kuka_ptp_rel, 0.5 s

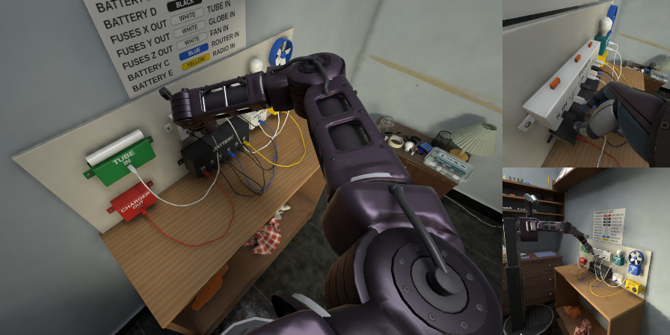R joints 92 41 -110 89 52 -72 152, 623 -228 1046, 46 26 -85, 20 -96 -19, 11, tips 13 22 104, 13 57 106, 5 36 57, -8 34 50, -18 33 45. Torso joints 783. Base. Head -37 50. Camera 114 -48 1500, 51 -38 -77, -60 -80 0

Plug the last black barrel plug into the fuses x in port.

PTP_REL {A1 7.08, A2 19.28, A3 -9.19, A4 31.44, A5 -11.95, A6 -0.41, A7 -10.41}
GRIP(12.2)
SET_middle({middle_x 0.0, middle_y -0.1, middle_z 1.7})
SET_ring({ring_x 0.1, ring_y -0.1, ring_z 1.1})
SET_torso({t1 -2.5})
